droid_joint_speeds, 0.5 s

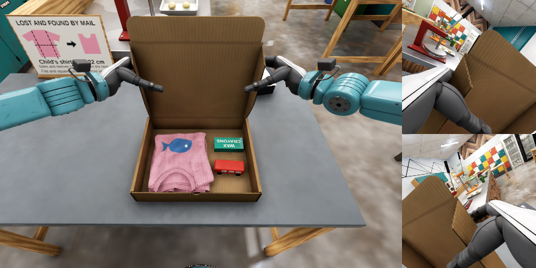R joints 88 55 -102 99 72 6 90, 584 -121 246, 9 96 -27, 100 -9 0, 96, tips 15 -12 123, 21 106 124, 4 106 125. L joints 77 55 -87 101 20 -2 138, 581 110 246, 11 -96 -26, -99 -12 0, 96, tips 16 10 124, 21 -108 123, 4 -106 125. Torso joints 310. Base. Head 0 52. Camera 142 0 559, 62 0 -79, 0 -100 0

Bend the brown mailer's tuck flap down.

[0.43, 0.21, -0.32, 0.14, -0.19, -0.07, 0.16, 0.00, 0.000, 0.000, 0.000, 0.000, 0.000, 0.000, 0.000, 0.000, 0.000, 0.09, 0.11, -0.12, -0.04, 0.04, 0.15, 0.00, 0.00, -0.002, 0.008, 0.000, 0.000, 0.002, 0.002, 0.000, 0.000, 0.000, 0.000, 0.000, 0.000, 0.000, 0.00, 0.00]
